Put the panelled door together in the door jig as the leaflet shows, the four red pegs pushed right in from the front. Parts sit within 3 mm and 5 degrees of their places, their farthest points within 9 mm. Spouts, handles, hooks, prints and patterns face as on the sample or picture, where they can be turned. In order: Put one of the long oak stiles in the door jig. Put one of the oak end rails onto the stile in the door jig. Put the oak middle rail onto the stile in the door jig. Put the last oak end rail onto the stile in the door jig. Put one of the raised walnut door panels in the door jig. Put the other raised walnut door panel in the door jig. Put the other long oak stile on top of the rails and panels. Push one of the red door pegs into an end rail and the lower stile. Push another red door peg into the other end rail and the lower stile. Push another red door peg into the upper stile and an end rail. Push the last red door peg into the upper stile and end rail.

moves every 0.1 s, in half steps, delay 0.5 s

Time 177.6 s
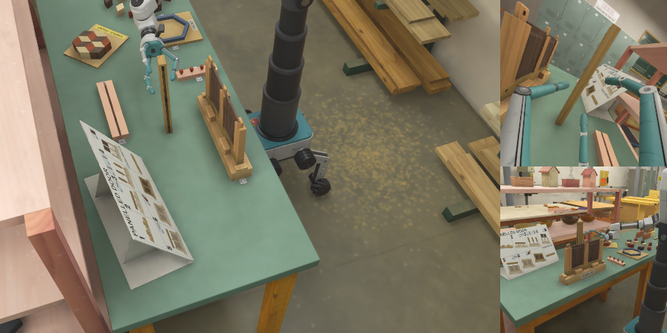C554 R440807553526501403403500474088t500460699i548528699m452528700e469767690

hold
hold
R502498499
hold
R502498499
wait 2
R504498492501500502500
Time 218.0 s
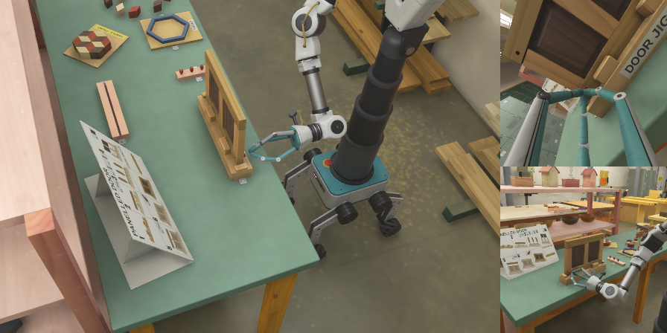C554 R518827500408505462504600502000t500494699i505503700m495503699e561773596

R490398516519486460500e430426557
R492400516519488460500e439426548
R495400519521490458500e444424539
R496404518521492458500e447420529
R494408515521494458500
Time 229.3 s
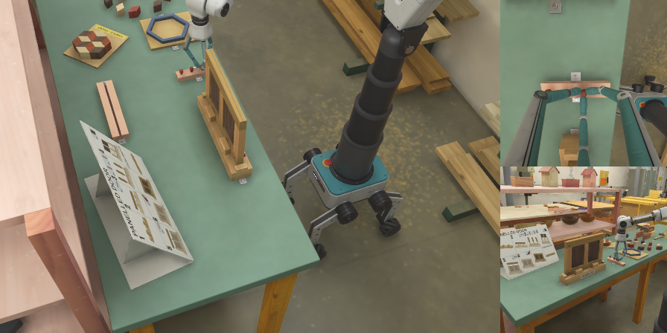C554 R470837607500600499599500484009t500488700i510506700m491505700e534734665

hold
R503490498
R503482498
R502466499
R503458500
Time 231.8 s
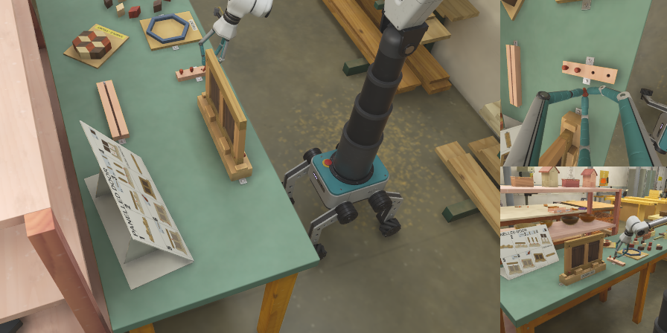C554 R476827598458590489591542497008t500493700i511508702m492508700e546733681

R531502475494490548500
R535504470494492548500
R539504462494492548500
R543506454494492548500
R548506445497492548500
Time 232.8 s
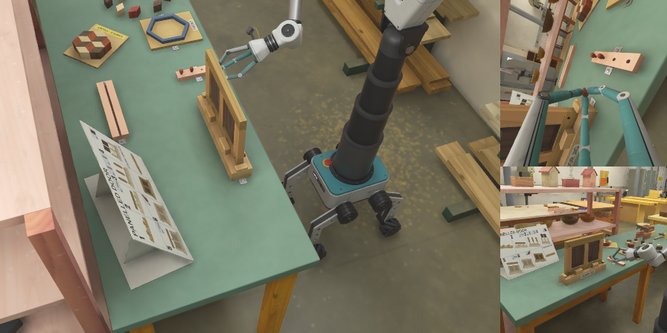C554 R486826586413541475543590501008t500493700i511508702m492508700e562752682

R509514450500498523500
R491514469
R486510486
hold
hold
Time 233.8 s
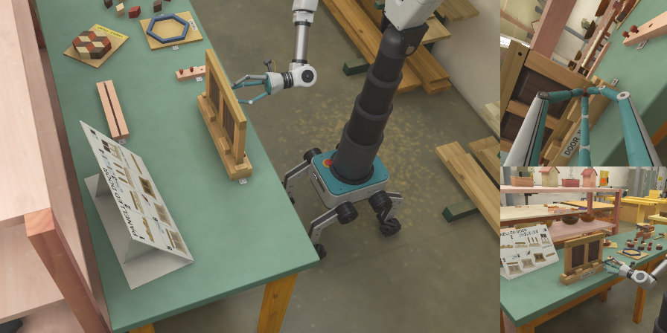C554 R495829565405502470502600500008t500493700i511508702m492508700e568773657

R485498491
R485498491
R487498493
R488498494
R491496495
R492496496
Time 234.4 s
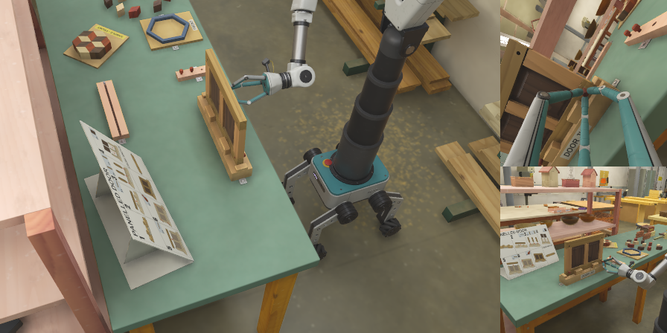C554 R493829564405502469502600501008t500493700i511508702m492508700e567773657

R492496496
hold
hold
R492496496500498503500
R489496496500494503500
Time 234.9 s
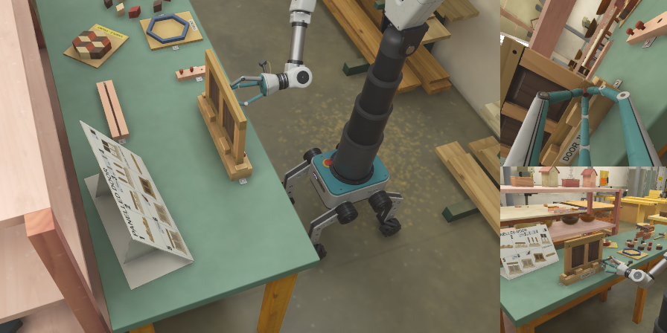C554 R491829563405502469502600501008t500493700i512508702m492508700e566773656

R490498497500492503500t500493502m504498498
R492500499500490503500m504497499
R496500501t500494502
R497498500
R500496500498498501500
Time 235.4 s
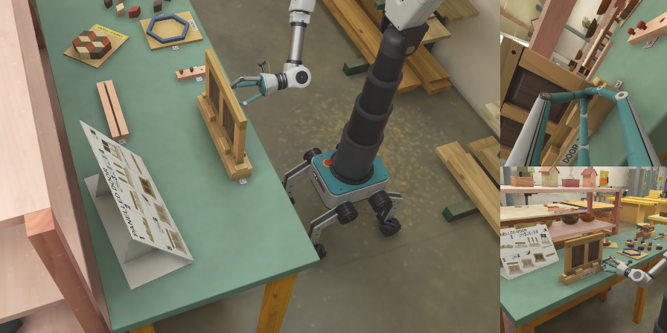C554 R490829563405502469501600501000t500501697i508503700m493505699e566773655

R502496499
hold
hold
Rt500493501i504505500m495503500
Rt500489501i508507500m492505500
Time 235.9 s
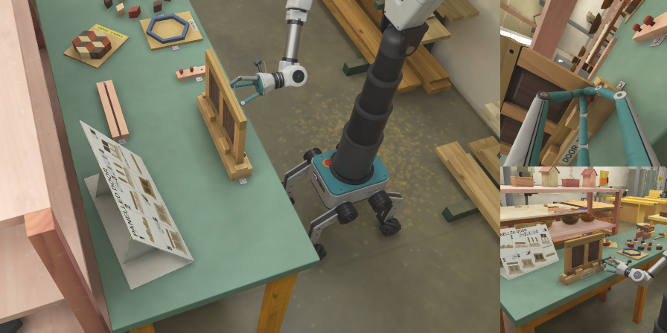C554 R488829562407500464500600501000t500495699i507501700m493503699e564771656

R503498498
hold
hold
hold
R506498501
R510498503
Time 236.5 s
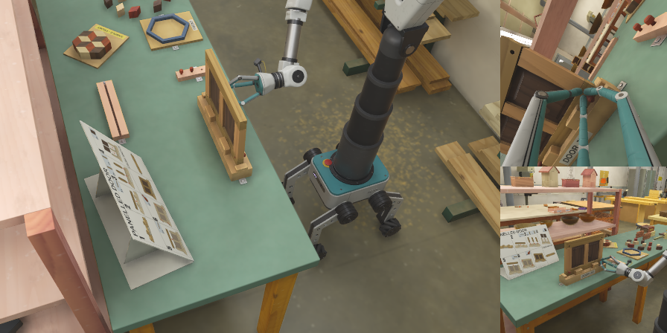C554 R488829562407500463500600500009t500488700i509505699m490505699e564771656

R515498506
R522498508
R525498509
R522498506
R515498503
hold
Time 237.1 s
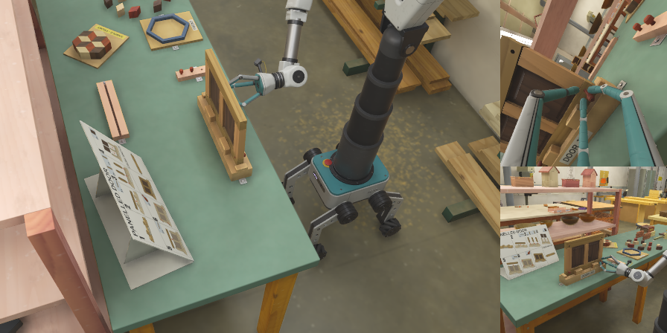C554 R489829562407500464500600500020t500483700i514508700m486508699e564771656

hold
hold
R502502499
R502506499
R500510497
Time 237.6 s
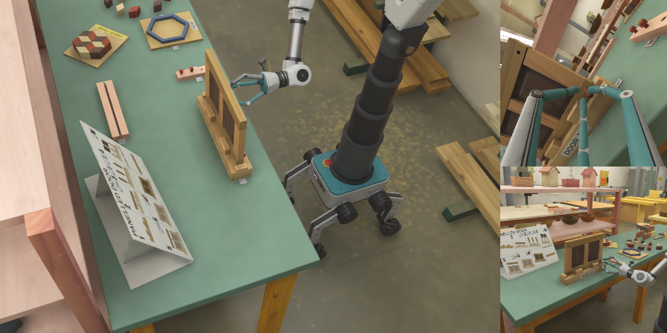C554 R492829564407500463500600500020t500483700i514508700m486508699e566771658

R498512497
R493510495
R489506496
R488502494
R488498494
hold
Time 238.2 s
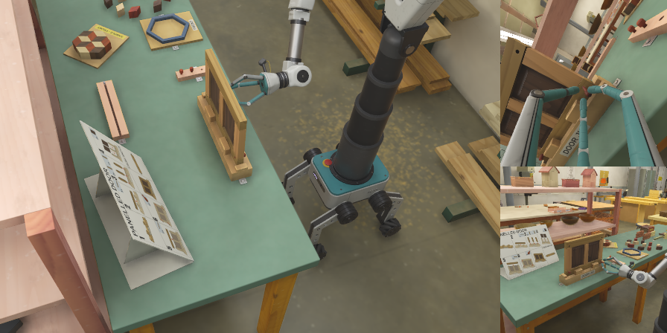C554 R492830564407500463499600500020t500483700i514508700m486508699e566772657

hold
hold
hold
R500498497
R499498498
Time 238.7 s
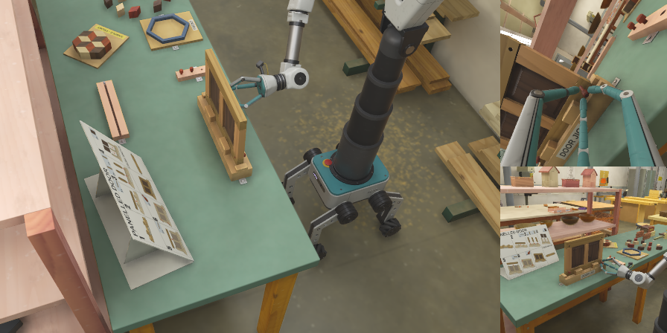C554 R490832563407499463499600500020t500483700i514508700m486508699e565772655

R499498498
hold
R502498499
hold
hold
Ri495497500m505498500
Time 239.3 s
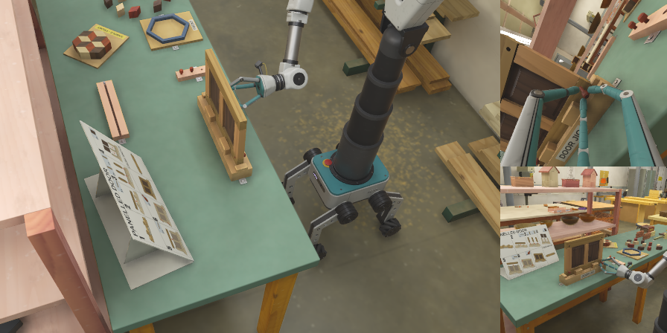C554 R489832563407500464500600500020t500483700i514508700m486508699e565772655

hold
Ri496498500
Ri496498499m503498500
Ri494498498m505497499
Ri491497497m506497498
Ri490496497m508496498
Ri489496496m509496497
Ri488496495m511496496
hold
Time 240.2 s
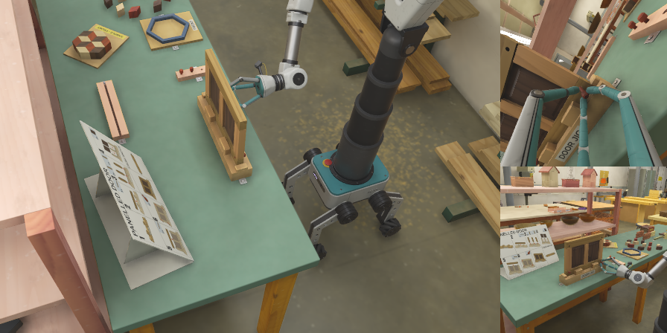C554 R489832563407500463500600500016t500483700i512506700m489506700e565772655

hold
hold
hold
hold
hold
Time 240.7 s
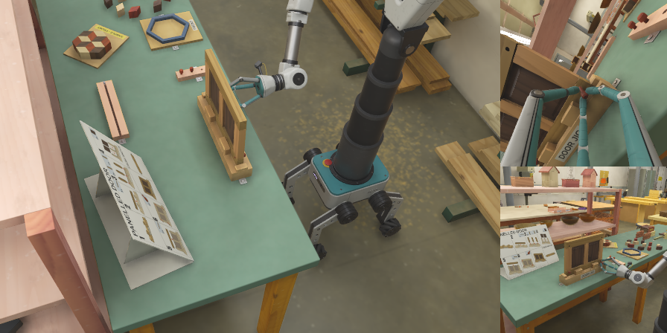C554 R489832563407500463500600500014t500483700i510505700m489505700e565772655

R503494498
R504492499
R506488501
R506486501
R506486501
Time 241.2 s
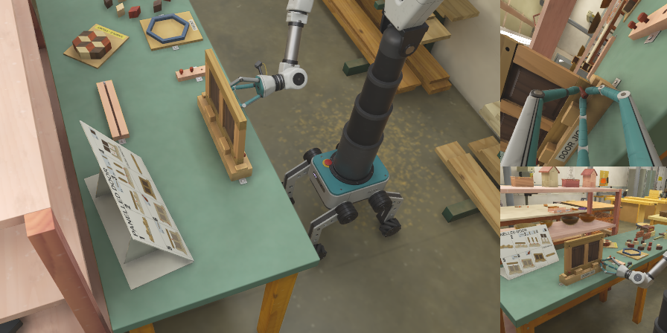C554 R489832563407500463500600500013t500483700i510505699m489505700e565772655

R506488501
R504490499
R504492499i506501503m496502502
Ri510501504m494502502
Ri513500504m493502502
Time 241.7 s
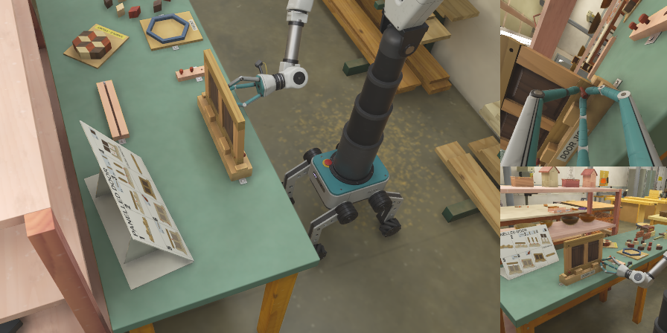C554 R489831563407500463500600500013t500483700i510505699m489505700e565772656

Ri507500502m497501500
Ri498500500m501500500
Ri494500498m502499499
Ri494500498
R504498499m501500500
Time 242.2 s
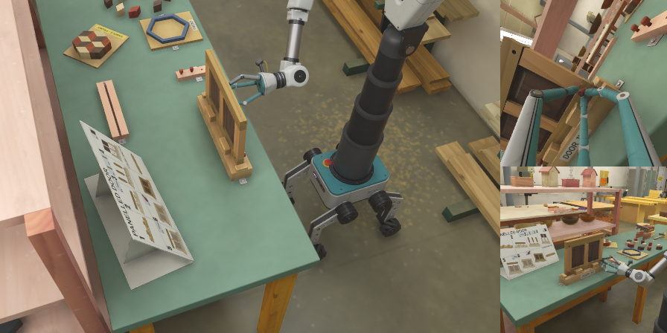C554 R490829563407500464500600500013t500482700i509506700m491505700e565772657

R506498501
R508498501
R508498501
hold
hold
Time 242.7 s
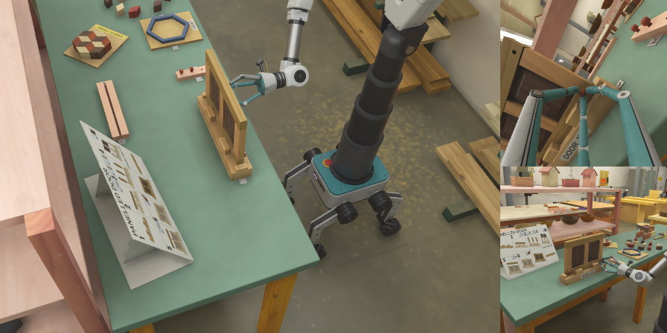C554 R490829563407500464500600500014t500483700i511505700m490505700e565772657

R503496500
hold
hold
Rt500506500i493496498m507496498
hold
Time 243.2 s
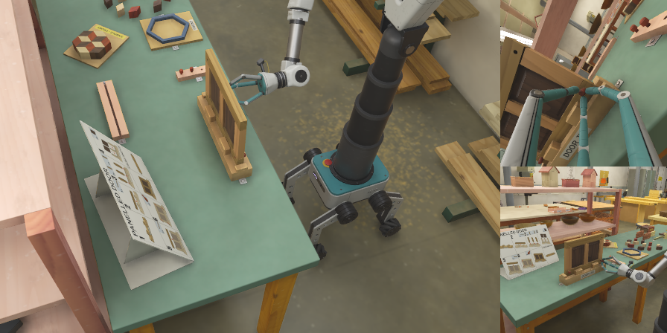C554 R491829564407500463500600500014t500483700i510506700m490506700e566772657

Rt500506500i492495498m507496498
Rt500509498i488493496m511493496
Rt500513496i486492495m514491494
Rt500516494i485491493m515490493
Rt500517494i485490493
Rt500518493
Ri486489493m514489493
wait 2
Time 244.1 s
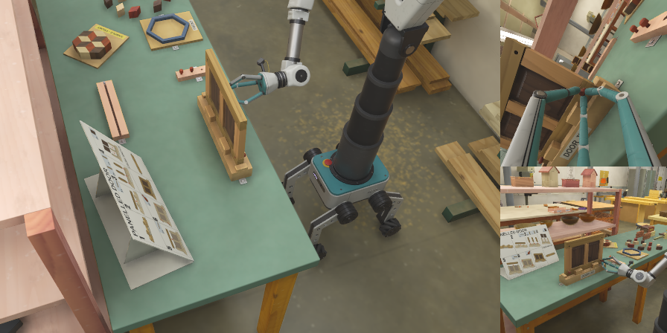C554 R491829564407500463500600500008t500486701i507505700m493504700e566772657

Rt500507499i492493496m508493496
Rt500510499i488489494m512490494
Ri487487493m514488493
Rt500513497i487487493
Rt500517494m514489493
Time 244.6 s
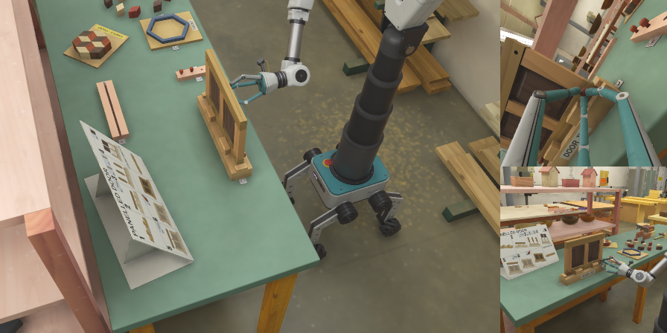C554 R491829564407500464500600500008t500487700i507506700m493505700e566771657

Rt500518494i486489493m514489493
hold
hold
hold
hold
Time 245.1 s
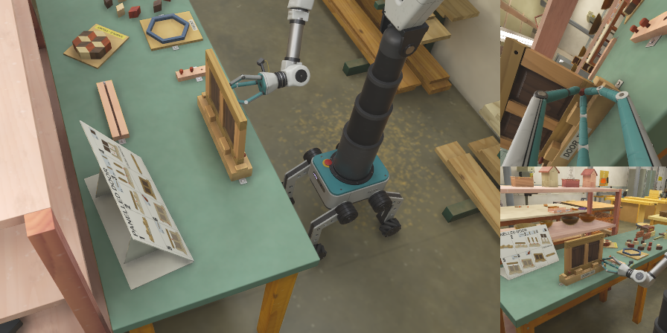C554 R491829564407500463500600500008t500485702i508503699m493503699e565771657

R502500499
R502502499
R502504499
R502506499
R502506499
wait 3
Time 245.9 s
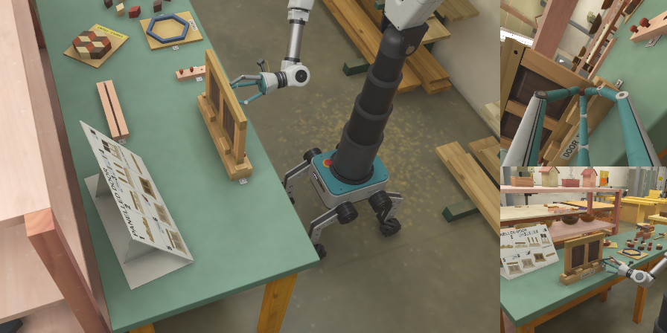C554 R491829564407499463499600500007t500486702i508504699m493503699e566772657

hold
R499500498
R496500498
R492500496
R489500496t500508497i493497498m505498498
R486500496t500512495i489496497m508496497
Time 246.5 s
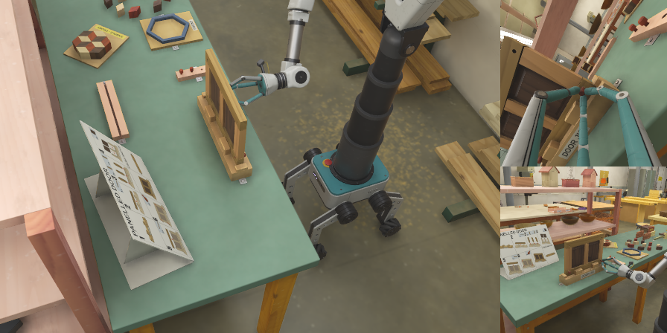C554 R491830564407499463499600500007t500486702i508504699m493503699e566772656

R483498495t500515495i485495495m512495496
Rt500518494i485492494m514492495
Rt500518494i487488493m513489494
Ri489483493m513487493
hold
hold
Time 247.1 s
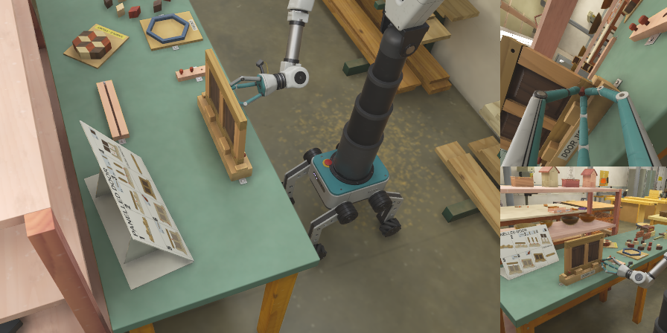C554 R490830563407499463499600500008t500485701i507505699m494505699e565772656

R499498498t500503499i499497499m501499499
R502496499t500501500i500501500m500501500
R504496499t500499500i500501500m499501500e494494502
R508494501i501501500m499501500
R518492506t500499500i502501500m498501500
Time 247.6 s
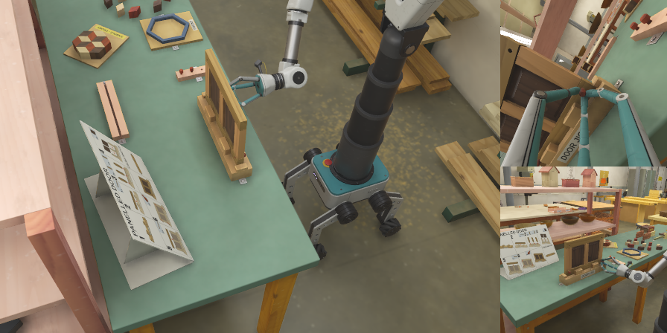C554 R489830563407499463499600500006t500486701i505507699m495505699e565772655

R527490509t500498500i502501500m498501500
R527492509t500496499i507501499m494502500
R522492506t500499499i506500500
Rt500501499i505499500m495501500
hold
